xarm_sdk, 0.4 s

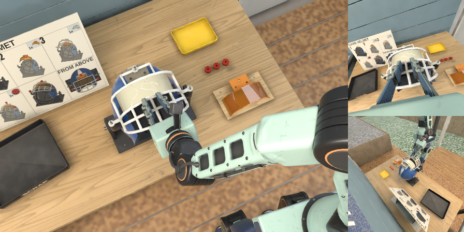R 452 321 1061, 80 12 -58, 14 -99 -1, 29. Base. Camera 115 367 1976, 30 -9 -95, -29 -96 0
arm.set_servo_cartesian([451.7, 321.3, 1060.9, -179.1, -54.4, 7.5])
arm.set_gripper_position(178)
base.move(0.0, 0.0, 0.0)

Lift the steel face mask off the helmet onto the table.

arm.set_servo_cartesian([451.4, 321.6, 1060.8, -179.1, -54.4, 7.5])
arm.set_gripper_position(0)
base.move(0.1, -0.2, 0.0)
